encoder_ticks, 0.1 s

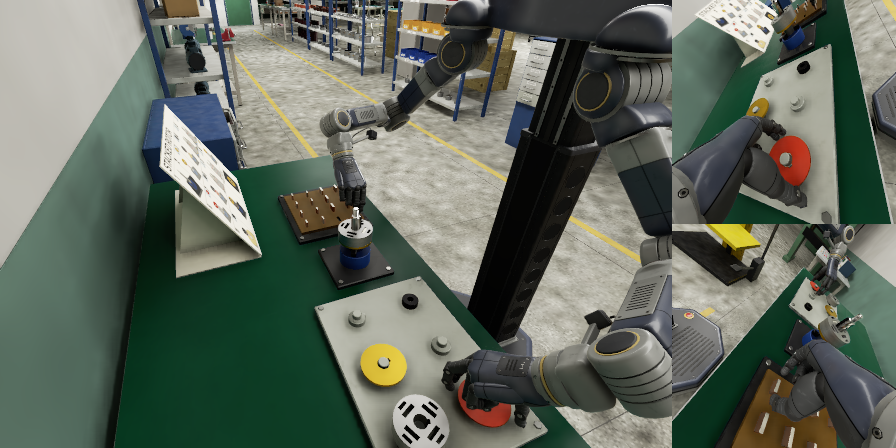R joints 63 45 -84 94 79 -80 -65, 405 -151 40, 0 0 -100, 0 100 0, 20, tips 15 22 124, 15 71 125, 7 44 74, -10 40 66, -22 39 59. L joints 82 47 -66 69 79 -85 -80, 426 425 19, 0 0 -100, -55 84 0, 92, tips 15 7 125, 24 -100 126, 6 -100 125, -10 -40 66, -22 -39 60. Torso joints 605. Base. Camera 745 612 564, -28 -77 -58, -94 35 -1
2763,2561,1088,3115,2941,1133,1305,20,15,22,124,15,71,125,7,44,74,-10,40,66,-22,39,59,2976,2585,1292,2833,2945,1080,1132,92,15,7,125,24,-100,126,6,-100,125,-10,-40,66,-22,-39,60,605,0,0,2048

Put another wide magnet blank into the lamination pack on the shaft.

2767,2550,1074,3097,2934,1147,1286,15,15,26,124,15,68,125,7,43,74,-10,40,66,-21,39,59,2976,2585,1292,2833,2945,1080,1132,91,15,6,125,24,-99,126,7,-101,125,-10,-40,66,-21,-39,59,605,0,0,2048
